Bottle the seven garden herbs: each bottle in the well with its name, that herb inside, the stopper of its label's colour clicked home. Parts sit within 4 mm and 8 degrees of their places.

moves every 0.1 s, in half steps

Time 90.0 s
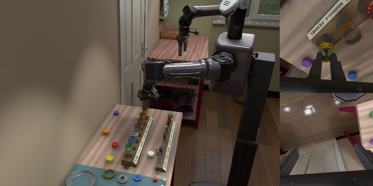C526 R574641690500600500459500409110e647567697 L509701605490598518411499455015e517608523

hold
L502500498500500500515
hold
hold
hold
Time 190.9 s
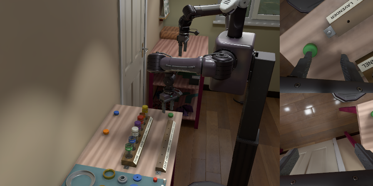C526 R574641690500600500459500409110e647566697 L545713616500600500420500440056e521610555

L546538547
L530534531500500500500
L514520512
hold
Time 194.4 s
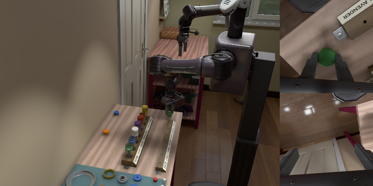C526 R574641690500600500459500409110e647566697 L547720618500600500420500440033e522614558

L450460412
L449466409e477462408
L449470409e484460407
L449470409e494468404
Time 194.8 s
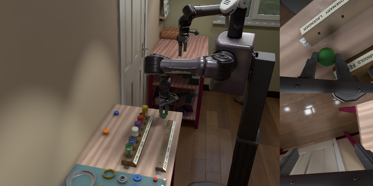C526 R573641689500600500459500409110e647566697 L536712599500600501420501440033e517606537

L449470409e502474403
L449472407e510474404
L449470407e517474399
L449470407e525474403
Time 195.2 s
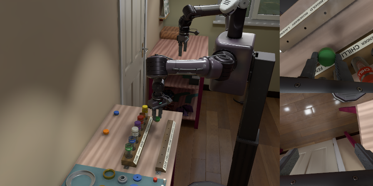C526 R574641690500600500459500409110e647566697 L526706581500600500420500440033e519600514

L449472407
L449470409
L449470411
L449470411500500502500
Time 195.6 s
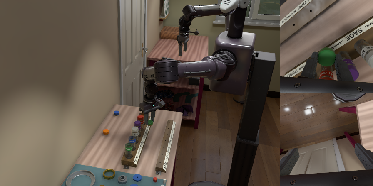C526 R574641689500600500459500409110e647566697 L514700561500600500420501440033e528597493

L449470409e544494438
L449472409
L447482409
L447496409
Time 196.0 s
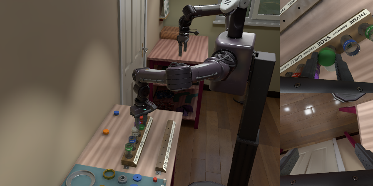C526 R574641689500600500459500409110e647566697 L500693538500600501420500441033e538598480

L447506409
L450512412
L459514425
L468512443
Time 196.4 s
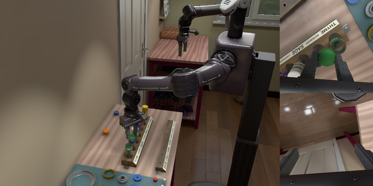C526 R573641689500600500459500409110e647566697 L490696521500600501420501440033e543601475

L481508467
L494502487
hold
hold
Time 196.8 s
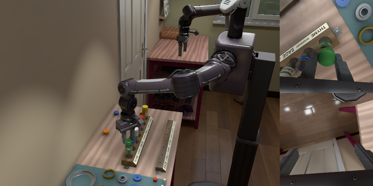C526 R573641689500600500459500409110e647566697 L486697515500600500420500441033e543601475

hold
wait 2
L504498503
hold
L504498503
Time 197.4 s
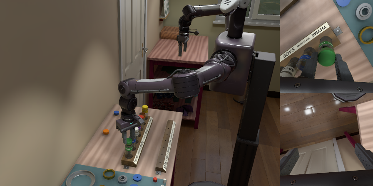C526 R573641689500600500459500409110e647566697 L486697515500600500420500441033e543601475

hold
hold
L504502501
L504508501498500500500
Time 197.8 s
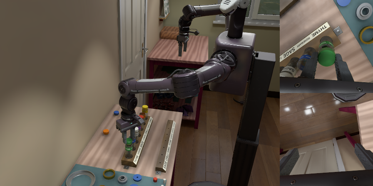C526 R573641689500600500459500409110e647566697 L487698515500600500420500440033e543601475

L504512501
L502516500
L502520500
L504522501
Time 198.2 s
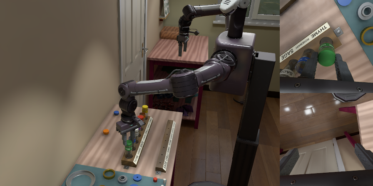C526 R573641689500600500459500409110e647566697 L486700516500600500420500440033e542602476

L506532499e491514507
L505542497
L505542497
L505536495
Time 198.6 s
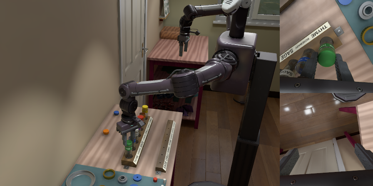C526 R575641690500600500459500409110e647565697 L487701516499600500420499440033e541603477

L494504497500500500500
hold
L496504497
hold
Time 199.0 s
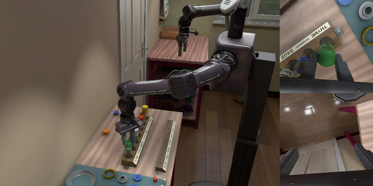C526 R573641689500600500459500409110e647566697 L486701516501600500420501440033e541603477

hold
R502500498 L498502500500500502500
L495494503492500497500
L493484507487500494500
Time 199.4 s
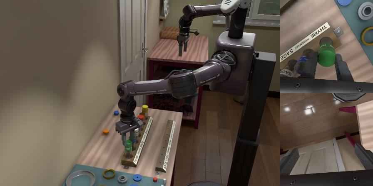C526 R574641689500600500459500409110e647566697 L486701516501600499420500440033e539602478

L495484507490500497500
hold
hold
L500494498
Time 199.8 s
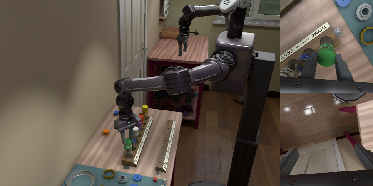C526 R573641689500600500459500409110e647566697 L485699517505600493420500441033e536601481

hold
hold
L503504496503500505500
L505508493507500507500
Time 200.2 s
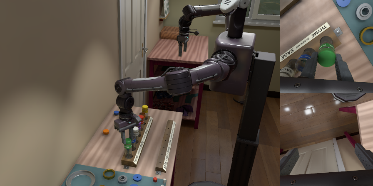C526 R573641689500600500459500409110e647566697 L485700517504600495420500440033e538602480

L507508491509500509500
L507504493507500507500
L507502495503500505500
L504500499
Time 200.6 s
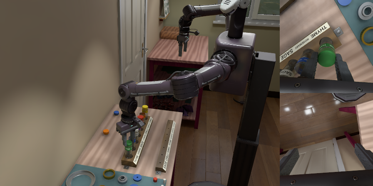C526 R574641689500600500459500409110e647566697 L487701515499600500420499440033e542603475

hold
hold
hold
L502498498500500500523
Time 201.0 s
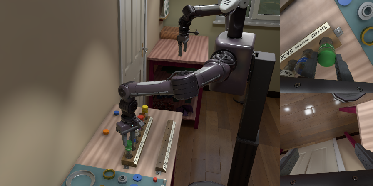C526 R573641689500600500459500409110e647566697 L486701516499600500420499440033e542603475

hold
hold
hold
hold
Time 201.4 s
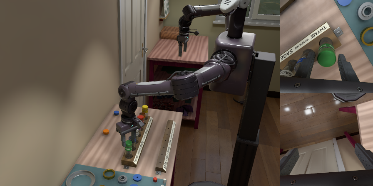C526 R573641689500600500459500409110e647566697 L486701515499600500420500440053e542603475

hold
L502494502
L499476510
L491460523500496502500
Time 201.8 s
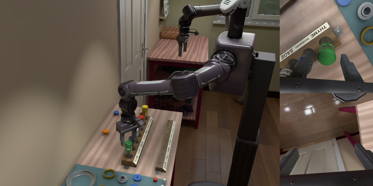C526 R573641689500600500459500409110e647566697 L486700515499600500420499440056e542603475

L475478549502492502500
L461508573503488505500
L453528584505486505500e441494568
L451532584505488505500
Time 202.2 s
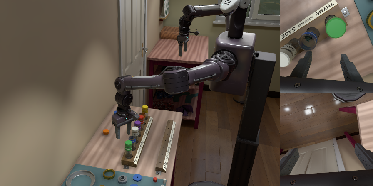C526 R574641689500600500459500409110e647566697 L478699530497600502425499434056e533601485

L454530580505488505500
L458532579505486505500
L456534576505486507500
L456534578505486507500
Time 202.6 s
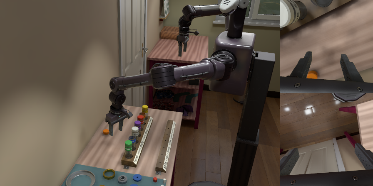C526 R573641689500600500459500409110e647566697 L467707548493600505432499426056e523605501

L456534580505486505500
L454534580505488505500
L456534576503488507500
L459532571503488507500
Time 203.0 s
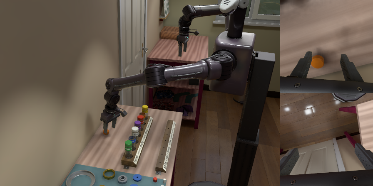C526 R573641689500600500459500409110e647566697 L456715566489599507440499420056e518613520

L469526556503490505500
L478520539503492505500
L489510519
L499502504
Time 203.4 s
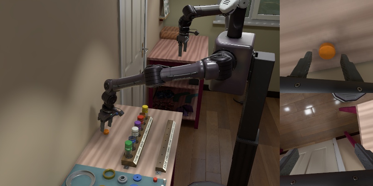C526 R574641689500600500459500409110e648566697 L451720576486599509445499416056e518619533

hold
hold
L503498496
hold
L503498496
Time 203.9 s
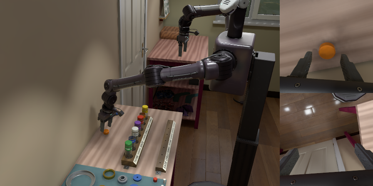C526 R574641689500600500459500409110e648566697 L450721576486599509445499416056e518619533

L503498494
hold
hold
hold
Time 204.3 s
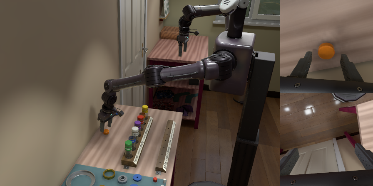C526 R574641689500600500459500409110e648566697 L450721575485599509445499416056e518619533

L504510499502500500500
L504520501
L502522500
L502516498
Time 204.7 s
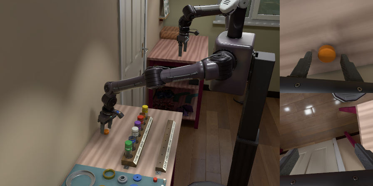C526 R574641689500600500459500409110e648566697 L450724576486598509445500417056e518621535

L504508499
hold
hold
L503498496502500500460
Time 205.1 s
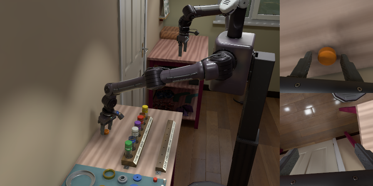C526 R574641689500600500459500409110e648566697 L450726576486598509445500417056e519622535

L503498496502500500460
L505498497500500500460
L504498499
L502498498500500500460
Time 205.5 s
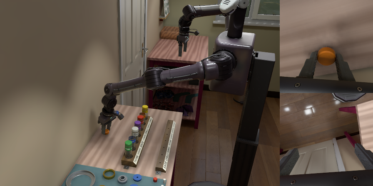C526 R574641689500600500459500409110e648566697 L450725576485598510445500417034e519622535

L502498498500500500490
L506494499500500500490e501494508
L522478503500502500490e494476487
L541458508500506500490
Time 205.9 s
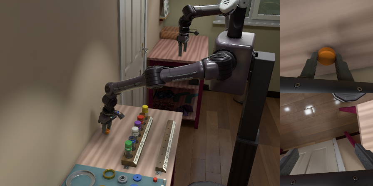C526 R573641689500600500459500409110e648566697 L452724576486598510444500417033e518619533

L563448513500510500500
L574446517500514500500
L582446520500516498500
L584448523500516498500
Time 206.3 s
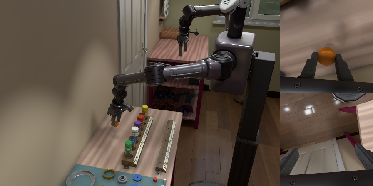C526 R574641689500600500459500409110e648566697 L467712580486598511437500423033e518610519

L582450522500516498500
L582450522500516500500
L582450522500516500500e505472482
Re494496499 L582452522500516498500e503474490
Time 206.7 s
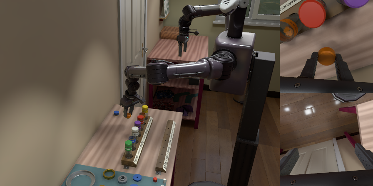C526 R573641689500600500459500409110e647566697 L485701586488598513428500431033e519605512

L582464520500514498500e503482496
Re494500499 L580478520500514500500
L564492518500510500500e497502508
L545502513500506498500e497510510
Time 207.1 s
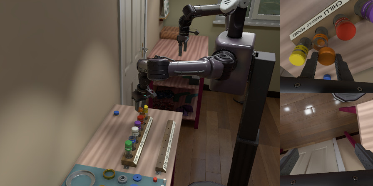C526 R574641689500600500459500409110e647565697 L500695590489598514421500438033e520602512

L524508504500504498500
hold
L500496498
hold
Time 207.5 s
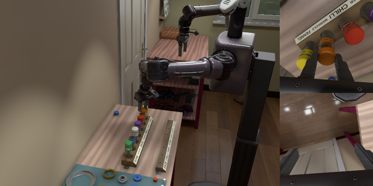C526 R573641689500600500459500409110e647566697 L504696591490598514420501440033e519602512

L502500498
L502504498
L500510498498500502500
L500516498
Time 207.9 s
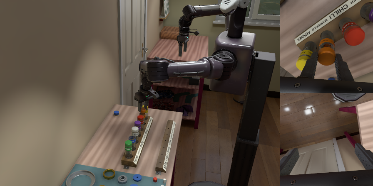C526 R574641689500600500459500409110e647566697 L504697591490598514420500440033e519603513

L503520496
L503522496
L502524498
L502530498
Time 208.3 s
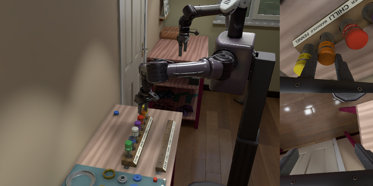C526 R574641689500600500459500409110e647566697 L504701591489598514420500440033e519605513

L501540496
L501542496
L501538496
L494502501500500500500
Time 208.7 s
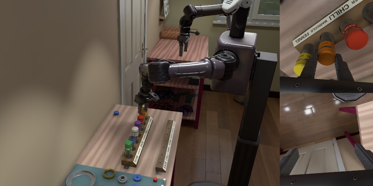C526 R575641689500600500459500409110e646565697 L504701591489598514420500440033e519605514

hold
hold
L500504498
L500504498501500504500
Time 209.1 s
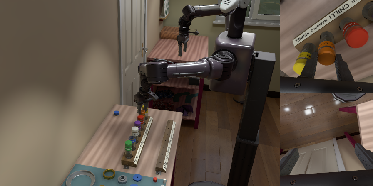C526 R574641689500600500459500409110e647566697 L504701592490599514420501440033e519605514

L498500500498500500500
R500500498 L493492505489500494500
L495486505487500494500
hold
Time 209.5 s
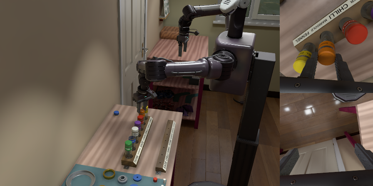C526 R573641689500600500459500409110e647566697 L503700593494600508420500440033e518604519

L500494498
hold
hold
hold
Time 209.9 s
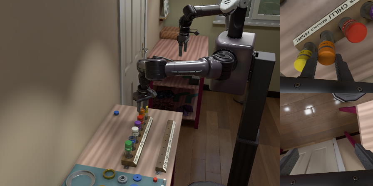C526 R574641689500600500459500409110e648566697 L503699593494599508420499440033e518604519

hold
L503504494501500504500
L506508489507500507500
L508506487509500507500
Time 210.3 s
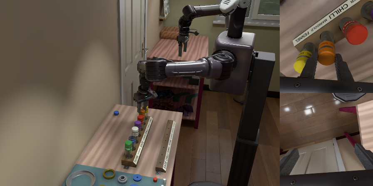C526 R574641690500600500459500409110e647566697 L503700592491599510420499440033e518605516

L508504487507500507500
hold
hold
L503500496
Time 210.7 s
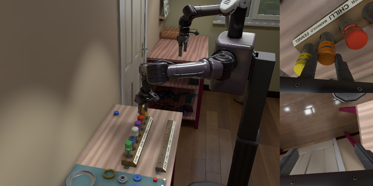C526 R574641689500600500459500409110e647566697 L504700591488598515420500440033e519605512

hold
hold
hold
L503500494500500500523
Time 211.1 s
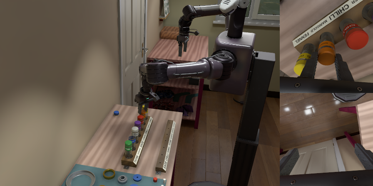C526 R574641689500600500459500409110e647566697 L504701591488598514420499440033e519605512

hold
hold
hold
hold
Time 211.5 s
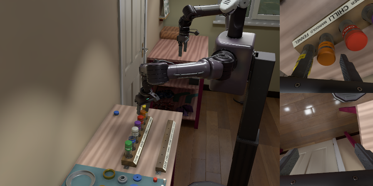C526 R574641689500600500459500409110e647566697 L504701591489598514420499440053e519605512

hold
L498488502
L488464510
L474456524504500503500e495480519
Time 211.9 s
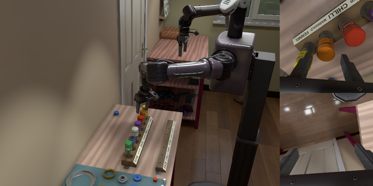C526 R574641689500600500459500409110e647566697 L503697592489598514420499440056e519604513

L450474547509500507500e493488531
L434500563513502508500e492502543
L430522564513502508500
L430532564513500510500
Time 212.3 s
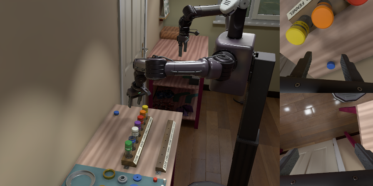C526 R574641689500600500459500409110e647566697 L490696605484596522420500440056e518604521

L434544561513500510500
L437548559513500510500
L437550557513500510500e503540561
L439550558515500510500e506540566
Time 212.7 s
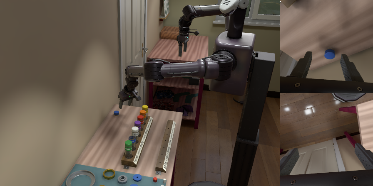C526 R574641689500600500459500409110e648566697 L474707618477593530420500440056e517612534

L441550556515500510500
L449550547511500510500
L460542535509500509500
L477530521507500507500
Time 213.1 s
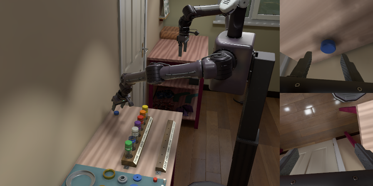C526 R574641690500600500459500409110e648566697 L463718630471588538420499441056e520622547

L491514505
L501504496502500500500
hold
L503498496
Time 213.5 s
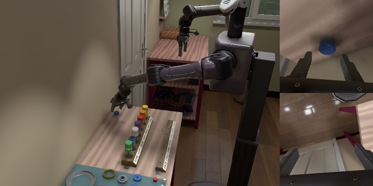C526 R574641689500600500459500409110e648566697 L461720631471587539420500441056e521624548

L502502498
L500514498
L500522498502498500500
L503520496
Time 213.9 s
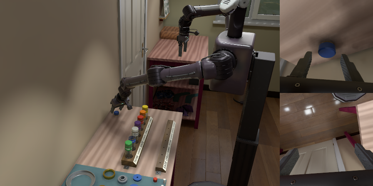C526 R574641689500600500459500409110e648566697 L461722631470587540420500440056e522626550

L503514494
L503504496
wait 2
L503498496500500500460
L503498496500500500460
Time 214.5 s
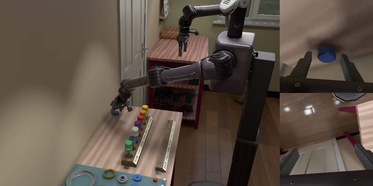C526 R574641689500600500459500409110e648566697 L461725631470587540420500440056e522627550

L503498496500500500460
L503498496502500500460
L503498496502500500460
hold
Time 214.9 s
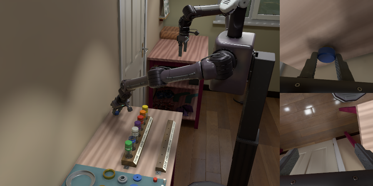C526 R574641689500600500459500409110e648566697 L461725631470586540420500440034e522627550

L503496496
L504478484
L509454469
L516440444e476454428
